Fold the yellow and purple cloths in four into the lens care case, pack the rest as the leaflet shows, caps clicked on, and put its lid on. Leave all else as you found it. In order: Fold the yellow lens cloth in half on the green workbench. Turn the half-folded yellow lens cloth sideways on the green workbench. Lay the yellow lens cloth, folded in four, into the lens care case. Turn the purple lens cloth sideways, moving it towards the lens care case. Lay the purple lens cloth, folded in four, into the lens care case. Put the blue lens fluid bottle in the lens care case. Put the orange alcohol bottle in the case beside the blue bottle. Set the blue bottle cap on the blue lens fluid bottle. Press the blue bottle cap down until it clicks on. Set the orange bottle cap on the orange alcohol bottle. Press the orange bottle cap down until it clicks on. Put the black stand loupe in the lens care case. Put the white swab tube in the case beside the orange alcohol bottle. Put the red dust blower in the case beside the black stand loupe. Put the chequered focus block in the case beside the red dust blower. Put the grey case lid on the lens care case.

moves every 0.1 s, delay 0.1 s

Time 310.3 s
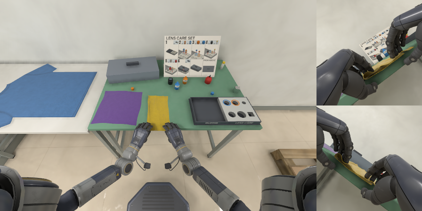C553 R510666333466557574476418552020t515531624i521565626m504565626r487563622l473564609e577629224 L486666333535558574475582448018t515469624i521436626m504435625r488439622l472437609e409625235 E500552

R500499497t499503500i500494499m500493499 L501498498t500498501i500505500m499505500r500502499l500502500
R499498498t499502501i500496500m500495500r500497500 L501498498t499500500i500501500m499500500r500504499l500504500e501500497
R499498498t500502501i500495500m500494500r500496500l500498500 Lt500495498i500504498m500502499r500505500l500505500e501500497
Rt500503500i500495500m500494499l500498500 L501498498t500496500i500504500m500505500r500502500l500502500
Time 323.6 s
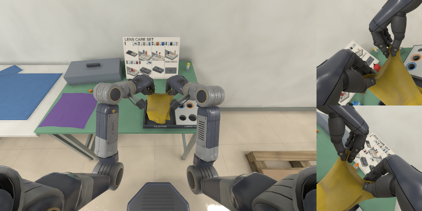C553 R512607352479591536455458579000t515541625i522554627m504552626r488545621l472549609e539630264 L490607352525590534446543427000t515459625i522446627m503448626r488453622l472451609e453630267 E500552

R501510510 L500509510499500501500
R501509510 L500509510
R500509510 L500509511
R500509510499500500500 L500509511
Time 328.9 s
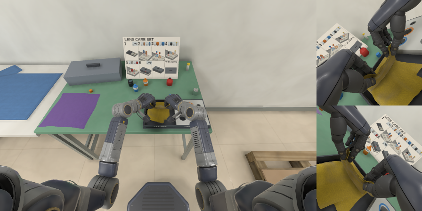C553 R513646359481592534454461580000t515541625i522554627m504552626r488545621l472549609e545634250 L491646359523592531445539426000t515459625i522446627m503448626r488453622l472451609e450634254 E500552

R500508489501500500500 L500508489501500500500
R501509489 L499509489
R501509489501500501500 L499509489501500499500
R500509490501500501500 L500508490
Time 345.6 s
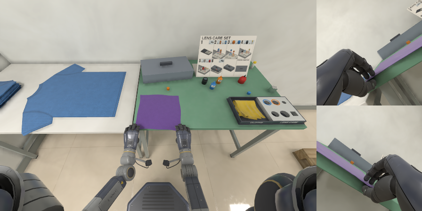C553 R528665332496557582498418557008t515536624i521559625m504559626r488558621l472559609e533624207 L469665332505557582497582443007t515464624i521442626m504441625r487443622l472441609e430628213 E500552

R501499499t500503500i500496500m500494499r500495500l500495500 L501498498t500495500i500506500m500505500l500506500
R501499499t500504500i500494500m500493499r500495500l500495500 Lt500495500i500507499m500505500r500506499l500506500
Rt500505500i500493499m500493499r500495500l500495500 Lt500495500i500508498m500506500r500505499l500505500
Ri500494499m500495499r500495500l500495500 L500500500t500494499i499507498m500506499
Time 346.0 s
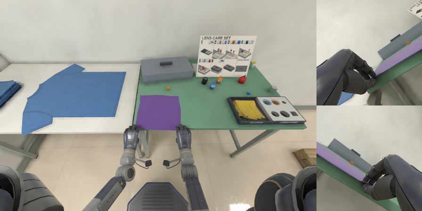C553 R528664332496557582497418557001t515539624i521555626m504555626r488552622l472554609e533624206 L469664332505557582497582443000t515461625i522445627m504446626r487449622l472448610e429627213 E500552

Rt500506499i500493498m500498498 Lt500493499i499503499m500507499r500501500
Rt500507499 Lt500494499m501503499r500499500
Rt500507499i499497499 Lt501493498i499507498m501504498r501500500
Rt500506498i499495498m500497499 Lt501487495i499511497m501506497
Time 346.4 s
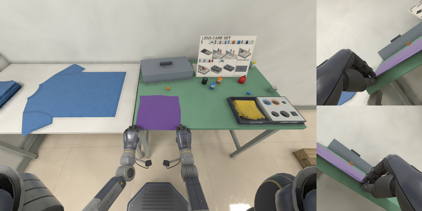C553 R528664332496557582497418557000t515540625i522553626m504554626r488547622l472549609e533624206 L469664332505557582497582443000t515459625i521446627m503448627r487452621l472451610e429627213 E500552

Rt500509497i499493498m500495499 Lt502483493i499513495m501507496
Rt501510496i499491497
Rt501511496m501495498 Lt502484494
Rt501512496i499491497m501495498 Lm500507497
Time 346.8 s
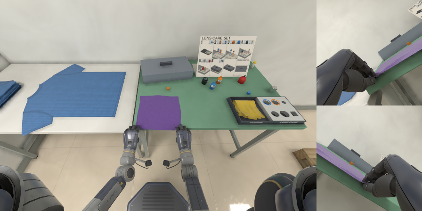C553 R528664332496557582497418556000t515541625i522553626m503553626r488547622l472549609e533624206 L469664332505557582497582443000t515458625i522447626m504449626r488453621l472451610e429627213 E500552

R500501500t501513495i499490497 L500501500
R500498500499499500500t501514495m500494498 L500498500499500500500
R501494500498499500500t501515494i498489496 L500494500
R501487501497500500500t502516494 L500488501497500500500i498512496
R501483503496500500500 L500483503496499500500
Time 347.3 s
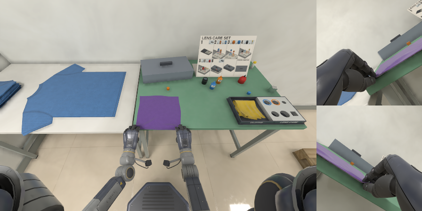C553 R528662332495559581497419559000t515542625i521552626m504551626r488547622l472549609e534623204 L469662331505558581497581442000t515457625i522447626m504450626r488453621l472451610e429627211 E500552

R500481505495500500500t502516494m501496498 L499481505495499500500
R501480506495500499500 L500481507494500500500
R501480507495500499500 L500480508494500501500
R501481507495500500500 L500481508495500501500e528501494
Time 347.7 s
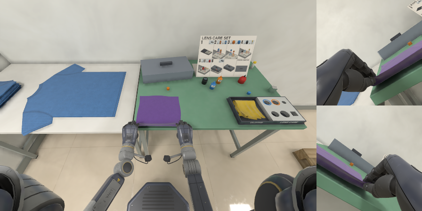C553 R528655334496564577496423564000t514542625i521552626m504551626r488547622l472549609e535623204 L469655334504564577497577436000t515458625i521448626m504450626r488453621l472451610e433627209 E500552

R501483506495500500500 L499483506496500500500
R500485505496500500500 L499486505496500500500e532499496
R500486505497501500500 L499486505e528500499
R501488504498501500500 L498485505499500500500e510502504
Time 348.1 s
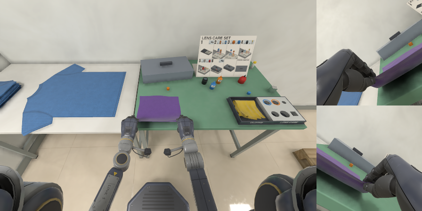C553 R527647337496570571496429570000t514542625i521552626m504551626r488547622l472549609e537625205 L469648337504570571497571430000t515457625i521448626m504450626r488453621l472451610e449627207 E500552

R501490504498500499500 L499488504498500501500e492503507
R500490504498500499500 L499491504497500501500
R500488505498500500500 L499490505497500500500
R501484506497500500500 L499485506496500500500
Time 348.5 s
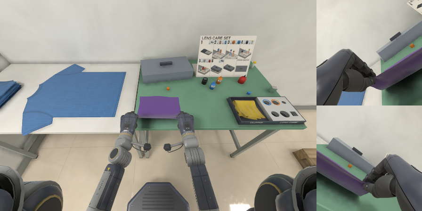C553 R528643339496573569496431572000t514542625i521552626m504551626r488547622l472549609e539627208 L469642339504572569496569428000t515457625i521448626m504450626r488453621l472451610e443629211 E500552

R501481508496500500500 L500482507495499501500
R501481508495500500500 L500481507495500501500
R501481508495500499500 L500481508495500500500
R501480508496500499500 L500481508496500500500
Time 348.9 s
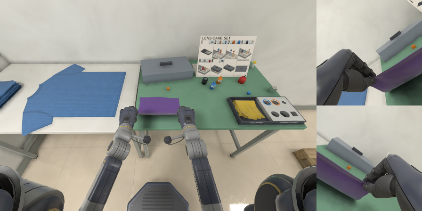C553 R528636342496576564496435576000t514542625i521552626m504551626r488547622l472549609e542629213 L469636342504576565496565424000t515457625i521448626m504450626r488453621l472451610e440631217 E500552

R501480508496500500500 L500481507496500501500
R501480507496500500500 L499481506495500501500
R501480507496500499500 L499481506495500500500
R501480506495500499500 L500480506496500500500
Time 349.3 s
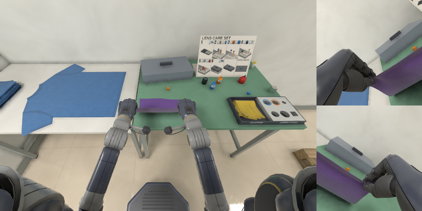C553 R528628345496581559496441580000t514542625i521552626m504551626r488547622l472549609e547633224 L469628345504581559496559419000t515457625i521448626m504450626r488453621l472451610e442633226 E500552

R501480506495500500500 L500480506496500501500
R500480505496500500500 L499480505496500501500
R500480505497500499500 L499480504496499500500
R500480504497500500500 L499480504497499500500
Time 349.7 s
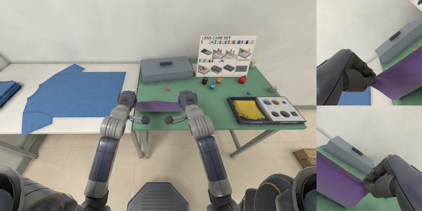C553 R528618348497585553495447585000t514542625i521552626m504551626r488547622l472549609e556635242 L469618348503585553495553415000t515457625i521448626m504450626r488453621l472451610e447635241 E500552

R501479504497500500500 L499480504498500500500
R501479504498500500500 L499480503498500501500
R501480504498500500500 L499480503498500501500
R501480504498500500500 L499480504497500500500
